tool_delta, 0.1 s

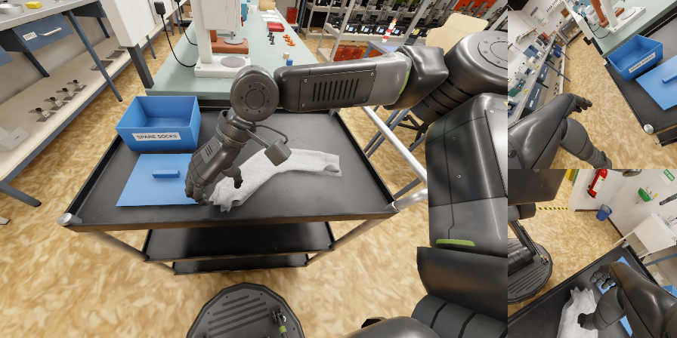R -56 333 199, 11 99 6, -88 12 -46, 63, tips 15 7 125, 21 85 125, 4 85 125, -13 85 121, -28 84 109. L -452 176 135, 0 100 0, 18 0 -98, 96, tips 15 13 123, 21 -104 125, 4 -107 126, -12 -107 122, -28 -104 102. Base. Head -16 40. Camera 1229, 4 78 63, 100 -6 0

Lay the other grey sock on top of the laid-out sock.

R500503521499500504492t500504500i500495500m500495500r500495500l500495500 L500500500t500500500i500499500m500500500r500500500l500500500
